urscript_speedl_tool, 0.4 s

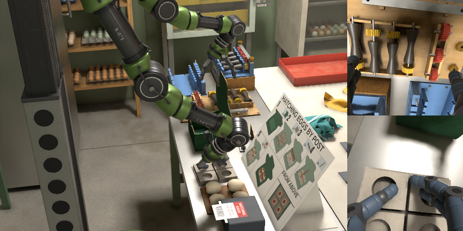R 93 1029 1483, -7 82 57, 91 -18 36, 22, tips 0 -18 143, 12 16 144, -12 26 146. L 156 905 1981, 0 100 0, -99 0 -13, 126, tips 0 75 145, 12 -74 147, -12 -74 147. Base. Camera 1051, -2 48 87, 100 4 0

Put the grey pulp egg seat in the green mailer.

speedl(in_tool([0.052, 0.013, -0.048, -0.13, -0.04, 0.20]), a=5) # right
rq_move(241) # right
set_thumb([0.000, -0.009, 0.005]) # right
set_index([0.000, 0.002, 0.001]) # right
set_middle([0.000, 0.007, 0.002]) # right
speedl(in_tool([0.000, -0.001, 0.001, 0.00, 0.00, 0.00]), a=5) # left
rq_move(0) # left
set_thumb([0.000, 0.000, 0.000]) # left
set_index([0.000, 0.000, 0.000]) # left
set_middle([0.000, 0.000, 0.000]) # left
set_base([0.000, 0.000, 0.000])
